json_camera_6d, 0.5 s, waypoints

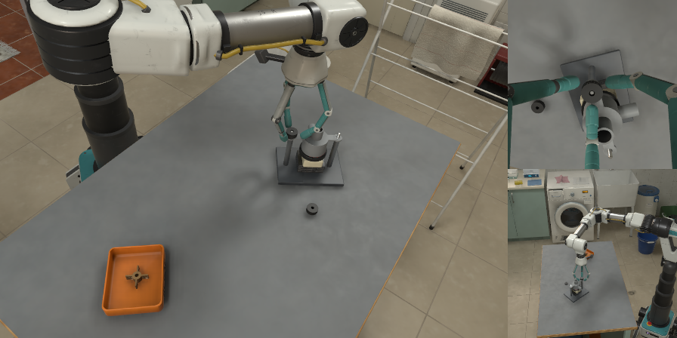R 82 -80 846, -7 64 76, 69 -52 50, 34, tips 0 -24 199, 20 12 199, -21 12 199. Base. Camera 706, 7 -64 -76
{"arm": {"position": [0.082, -0.080, 0.846], "rotation": [-0.718, -0.563, 0.409, 0.692, -0.520, 0.500], "gripper": 0.034, "thumb": [0.000, -0.024, 0.199], "index": [0.020, 0.012, 0.199], "middle": [-0.021, 0.012, 0.199]}, "base": [0.000, 0.000, 0.000]}

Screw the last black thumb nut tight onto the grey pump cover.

{"arm": {"position": [0.089, -0.084, 0.818], "rotation": [-0.827, -0.462, 0.320, 0.558, -0.608, 0.565], "gripper": 0.035, "thumb": [0.000, -0.024, 0.199], "index": [0.021, 0.012, 0.199], "middle": [-0.021, 0.011, 0.199]}, "base": [0.000, 0.000, 0.000]}
